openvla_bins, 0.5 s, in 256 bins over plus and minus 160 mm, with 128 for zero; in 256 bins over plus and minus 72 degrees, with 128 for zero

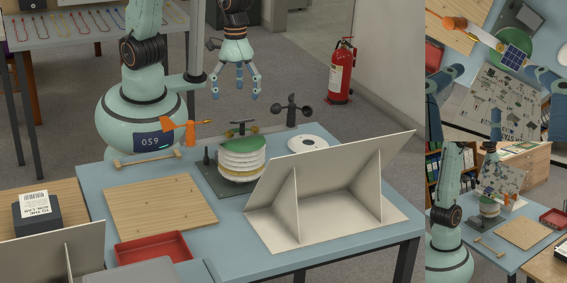R 67 -138 1577, 4 91 40, 93 -18 32, 100, tips 0 -62 147, 49 28 147, -49 28 147. Base. Camera 979, 0 -87 -49

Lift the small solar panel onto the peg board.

136 133 152 110 131 122 124 128 139 127 114 120 125 142 120 125 128 128 128
